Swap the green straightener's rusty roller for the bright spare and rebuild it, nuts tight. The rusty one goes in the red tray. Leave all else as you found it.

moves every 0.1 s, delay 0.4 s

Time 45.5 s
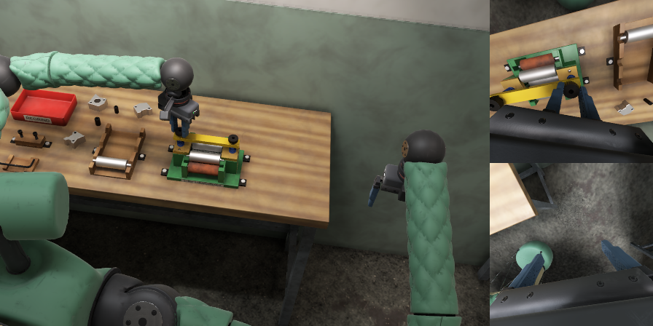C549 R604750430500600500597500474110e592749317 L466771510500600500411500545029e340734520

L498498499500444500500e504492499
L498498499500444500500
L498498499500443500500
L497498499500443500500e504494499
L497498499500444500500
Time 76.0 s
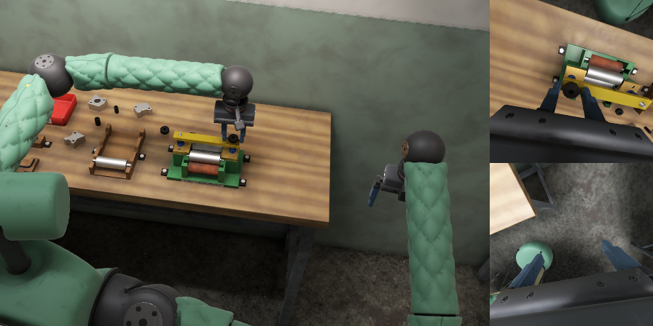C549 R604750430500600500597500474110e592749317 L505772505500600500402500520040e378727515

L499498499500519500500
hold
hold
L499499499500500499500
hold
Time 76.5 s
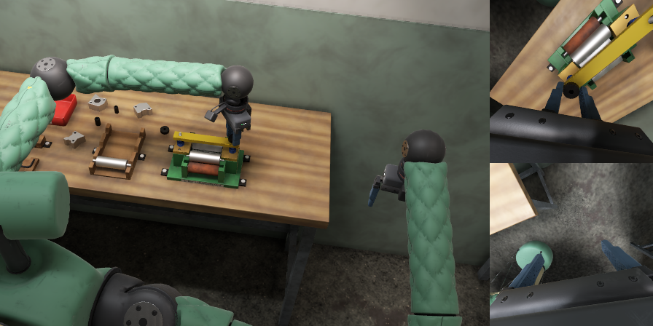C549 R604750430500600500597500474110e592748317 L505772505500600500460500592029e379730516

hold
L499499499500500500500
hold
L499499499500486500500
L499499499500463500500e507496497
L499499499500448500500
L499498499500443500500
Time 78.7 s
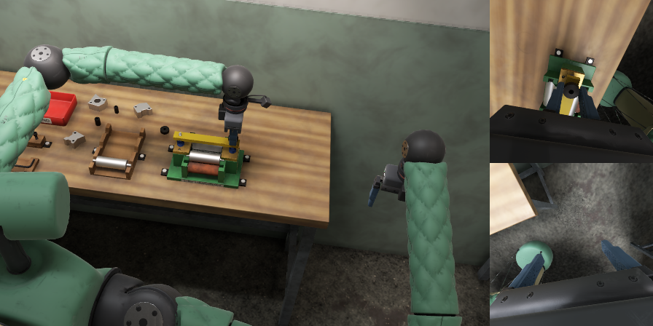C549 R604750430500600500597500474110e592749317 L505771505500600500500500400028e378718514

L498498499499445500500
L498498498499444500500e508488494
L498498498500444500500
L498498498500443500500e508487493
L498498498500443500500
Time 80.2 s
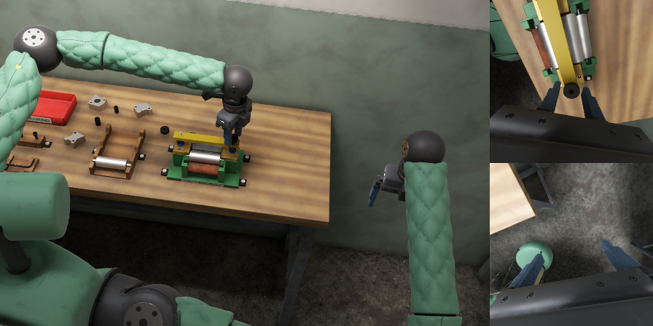C549 R604750430500600500597500474110e592749317 L505771505500600500558500582040e378700509

L498499499500555500500e507521505
L498499500500555500500
L499498499500557500500e507520504
L499498499500557500500
L499498499500555500500e507519503
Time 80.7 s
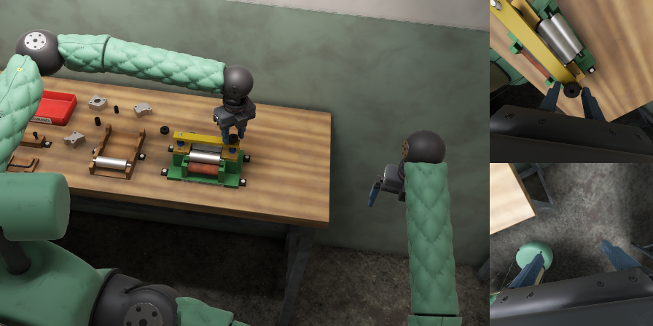C549 R604750430500600500597500474110e592749317 L505771505500600500591500542040e378704510

L499499500500556500500
L498499500500556500500e508514501
L498499499500555500500
L498498499500556500500
L499499499500557500500e508516501
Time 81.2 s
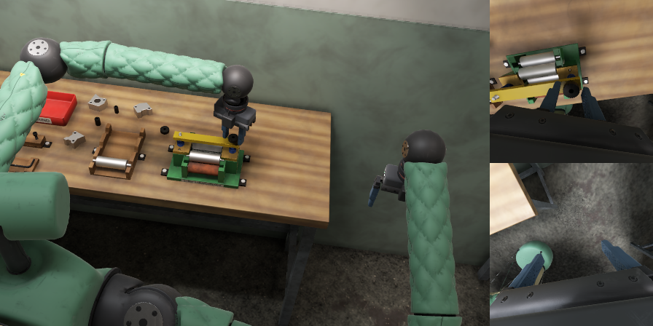C549 R604750430500600500597500474110e592749317 L505771505500600500581500441040e378712513

L499498500500557499500
L499498499500555500500e507512500
L498499499500556500500
L499498499501556499500e506511500
L499499499501555500500
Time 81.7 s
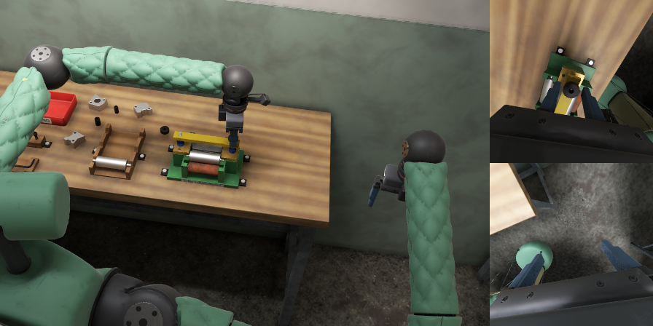C549 R604750430500600500597500474110e592749317 L505771505500600500490500401040e378719514

L498498499500555500500e509511499
L499499499500556500500
L499499500500556500500e507510499
L499498499500556500500
L498498499500555500500e507509499
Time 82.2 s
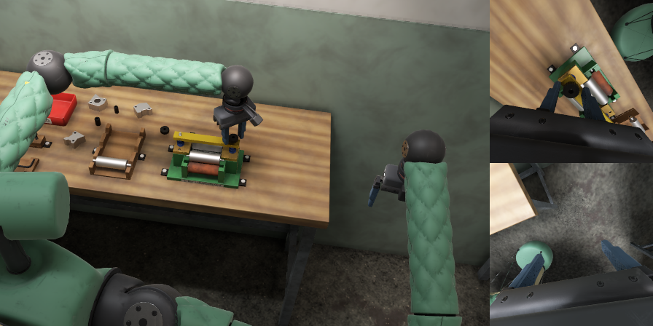C549 R604750430500600500597500474110e592748317 L505771505500600500408500460040e378724515

L498499499500555500500
L499498499500555499500e507509499
L499499499500549499477
L498498500500528500500
L498498499500509500500
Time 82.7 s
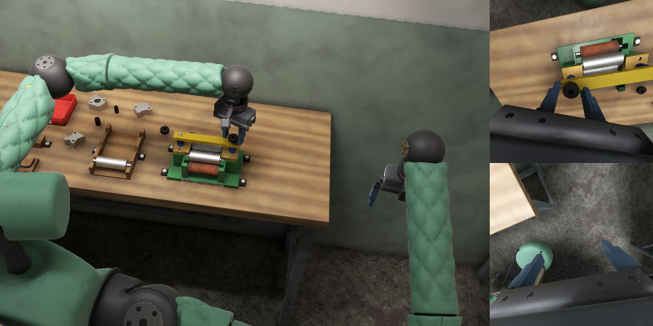C549 R604750430500600500597500474110e592749317 L505771505500600500420500559040e379728515

L499498499
hold
hold
L499498499500476500500e505499498
L499498499500453500500
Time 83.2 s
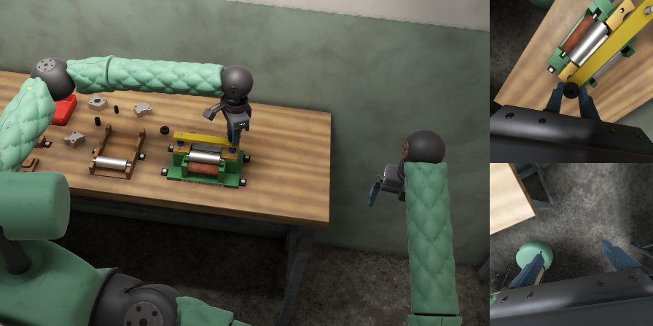C549 R604750430500600500597500474110e592749317 L505771505500600500464500593028e379731516

L498498499500445500500e505496498
L498498499500445500500
L498498499500444500500e507495497
L498498499500444500500
L498498500500444500500e506495497
L498498500500444500500
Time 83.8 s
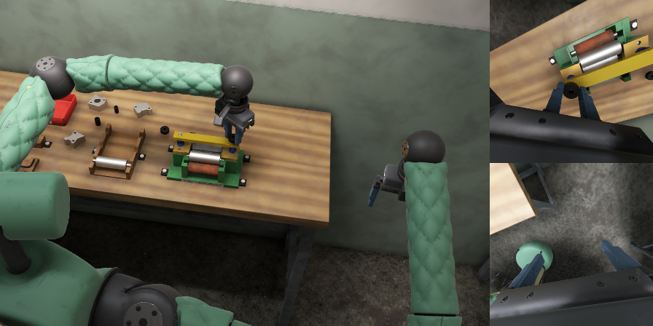C549 R604750430500600500597500474110e592748317 L505771505500600500420500560028e379729516

L498498500500444500500e506494497
L498498499500443500500
L498498499500444500500e506494497
L498498499500444500500
L498498499500445500500e505493497
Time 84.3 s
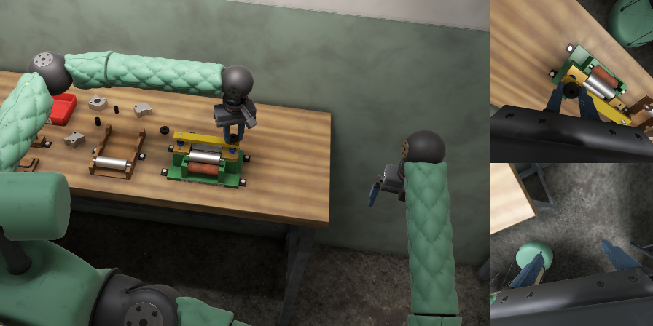C549 R604750430500600500597500474110e592749317 L505771505500600500408500462028e378725515

L497498499500445500500
L497498499500444500500e506491496
L497498499500444500500
L497498499500445500500e508490495
L497498499500445500500
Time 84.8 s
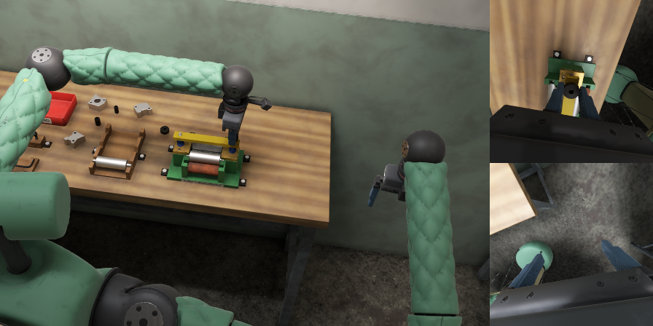C549 R604750430500600500597500474110e592749317 L505771505500600500488500401028e378719514

L498498499500445500500e507491495
L498498499499444500500
L498498498499443500500e508488494
L498498498500444500500
L498498498500444500500
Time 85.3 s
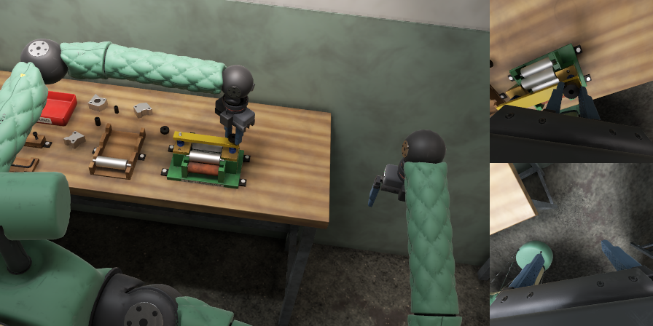C549 R604750430500600500597500474110e592749317 L505771505500600500580500441028e377713513

L498498499500444500500e508490494
L498498499500445500512
L498498499500463500500e508492494
L498498499500485500500
L499498499500497500500
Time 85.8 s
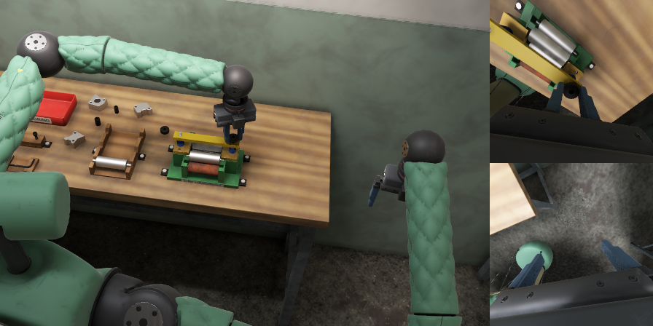C549 R604750430500600500597500474110e592749317 L505771505500600500592500539028e378705510

L499499499500501500500
L499499499500519500500
L499498500500541500500e507517504
L498498500500554500500
L498498499500557500500e506521505
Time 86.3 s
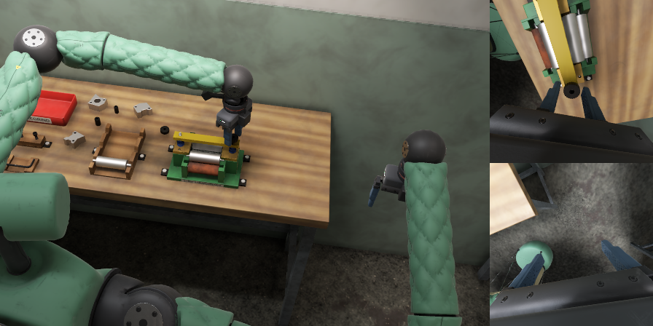C549 R604750430500600500597500474110e592749317 L505771505500600500558500582040e378700508

L499499499500556500500
L499499499500556500500e507518503
L499499499500556500500
L499498499500555500500e507517502
L498498499500556500500
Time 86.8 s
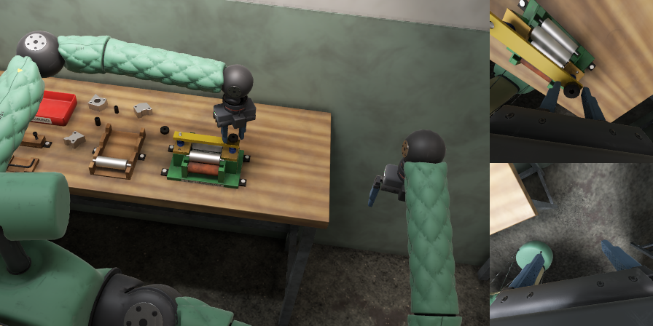C549 R604750430500600500597500474110e592749317 L505771505500600500597500523040e378706511

L498499499500556500500e507516502
L499499500500556500500
L499498500500557500500e508516501
L499499499500555500500e507513500
L498498499500556500500
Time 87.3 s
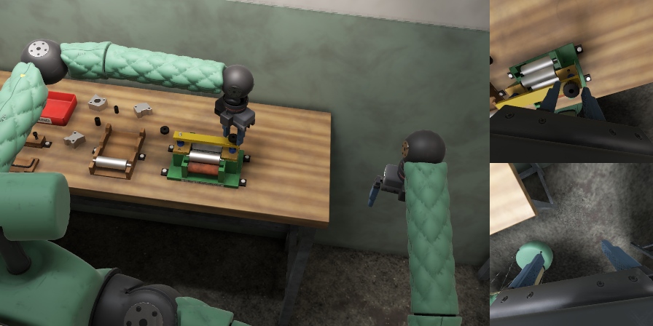C549 R604750430500600500597500474110e592749317 L505771505500600500569500427040e378714513

L498498499500557500500e508513500
L499499499500556499500
L499498499500557499500e507512500
L498499499500557500500
L498498499501555500500e508510499
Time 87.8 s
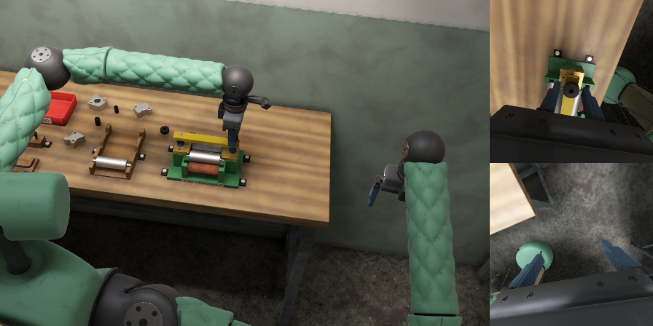C549 R604750430500600500597500474110e592749317 L505771505500600500471500404040e378720514

L499499499501556500500
L499498500500556500500e507509499
L499499500500556500500
L499498499500555500500e506509499
L499499499500556500500
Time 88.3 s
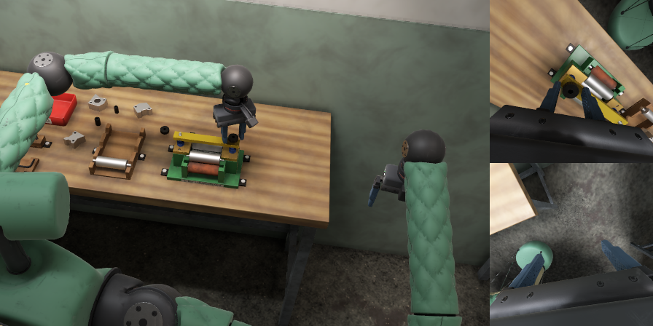C549 R604750430500600500597500474110e592749317 L505771505500600500403500477040e378725515

L499498499500556500477e506510499
L498499499500542500500
L498498499500520500500
hold
hold
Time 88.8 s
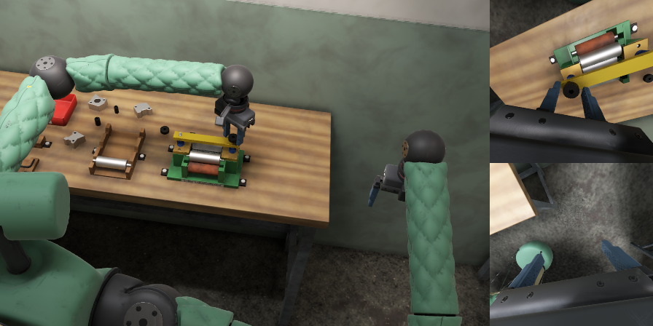C549 R604750430500600500597500474110e592749317 L505771505500600500432500573040e379729516

hold
L499498499500476500500e505499498
L499498499500453500500
L499498499500445500500e506496497
L499498499500444500500
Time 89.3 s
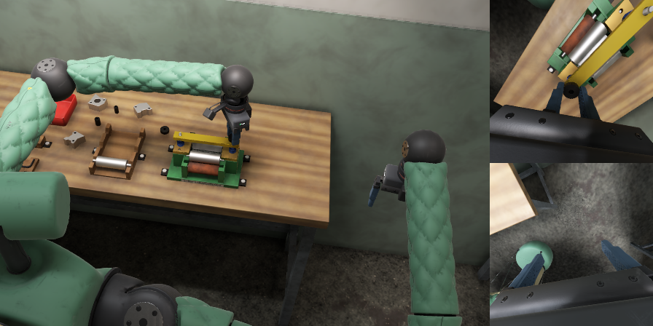C549 R604750430500600500597500474110e592748317 L505771505500600500464500593028e379731516

L498498500500444500500e504496498
L498498500500444500500
L498498500500443500500e507493497
L498498500500443500500
L498498500501443500500
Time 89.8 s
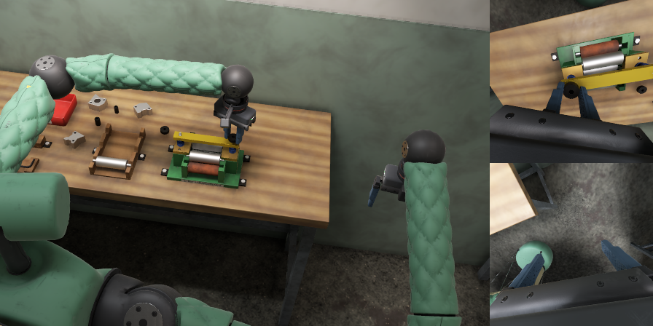C549 R604750430500600500597500474110e592749317 L505771505500600500410500543028e379728515

L498498500500444500500e506494497
L498498499500443500500
L498498499500444500500e505493497
L497498499500445501500
L497498499500443501500e507492496
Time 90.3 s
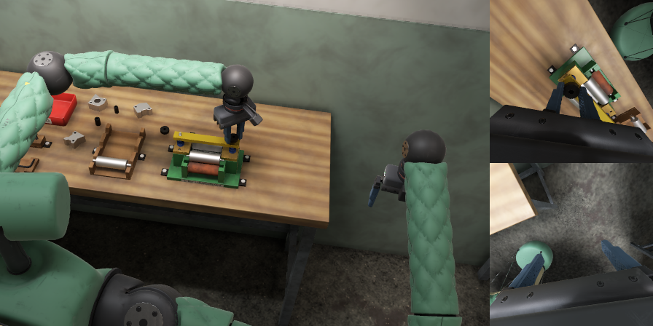C549 R604750430500600500597500474110e592749317 L505771505500600500418500443028e378724515

L497498499500443500500
L497498499500444500500e507491496
L497498499500444501500
L497498499500444500500e508490495
L498498499499443500500
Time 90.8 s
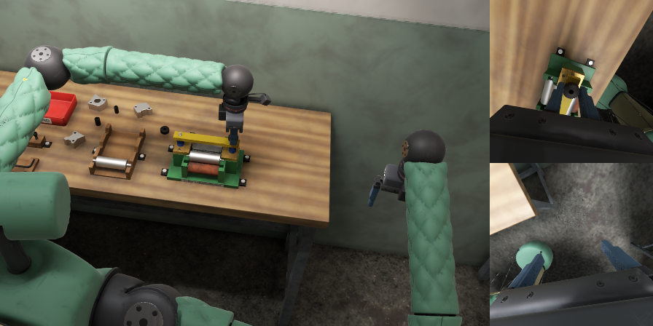C549 R604750430500600500597500474110e592749317 L505771505501600500509500400028e378719514

L498498498499443500500e508491495
L498498498500445500500
L498498498500445500500e508488494
L498498498500444500500
L498498498500444500500e508488493
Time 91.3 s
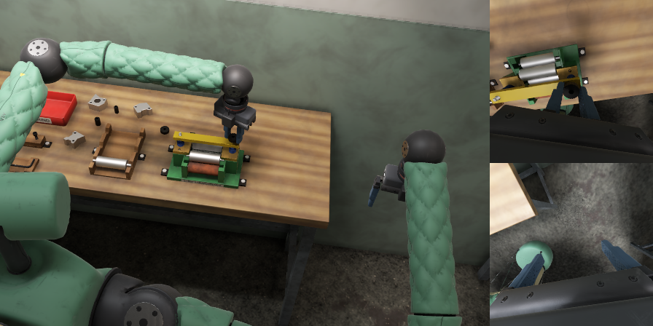C549 R604750430500600500597500474110e592749317 L505771505500600500591500459028e378712513

L498498499500445500500
L498496499499463500500e508491494
L499494499500485500500e508496496
L499494499
hold
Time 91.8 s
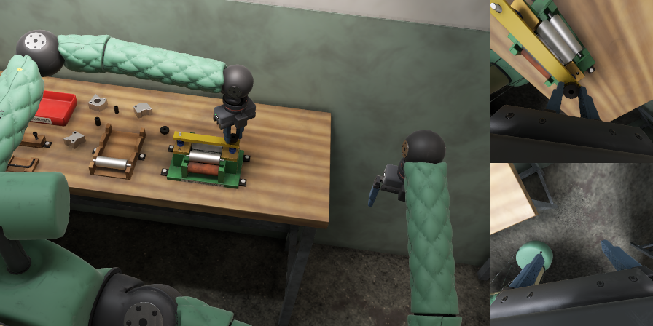C549 R604750430500600500597500474110e592749317 L505771505500600500581500558028e378703510

hold
L503494498500517500500
L509492495500534500500
L522499491500544500500e529520496
L534508488500548500500e541526492
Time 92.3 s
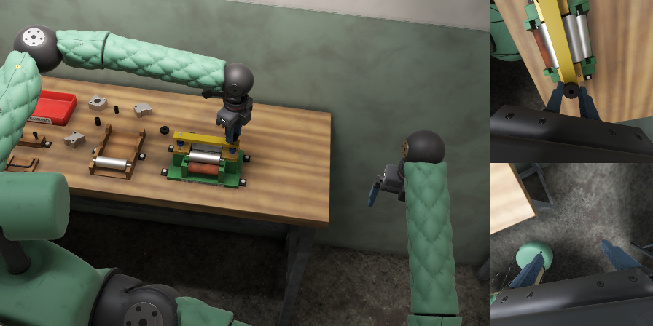C549 R604750430500600500597500474110e592748317 L505770505500600500558500582028e378700508

L539518486500551500500e546532490
L537525486500553499500e545533489
L534529487500554499500e542534488
L531531488500554499500e540535487
L526534490500553499500e535536488
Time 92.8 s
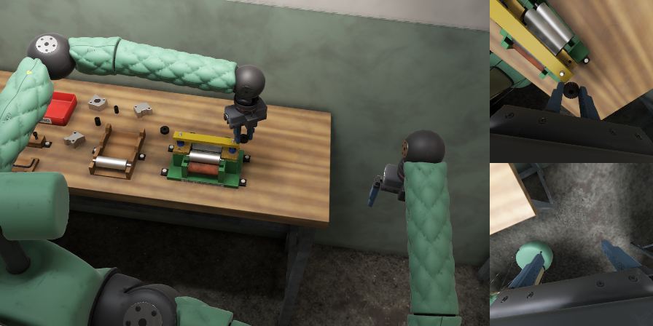C549 R604750430500600500597500474110e592749317 L515770502500600500594500533028e388706508

L522538491501553499500e533537488
L516537493501552500500e526535489
L511535495500552500500e520533491
L505525498500549499500e515525494
L500515498500545499518e510519496
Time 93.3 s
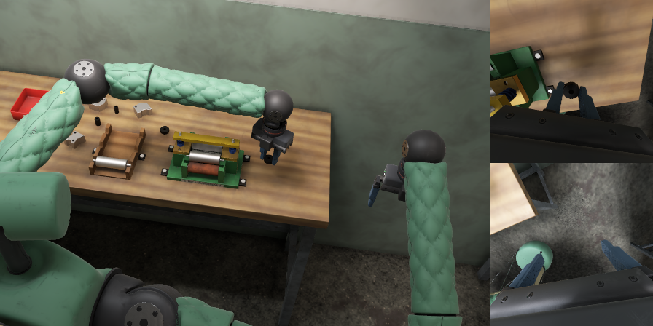C549 R604750430500600500597500474110e592748317 L534787497500600499579500438028e406723504

L498506499500531500500e507513496
L498501499500514500500
hold
hold
L499499500
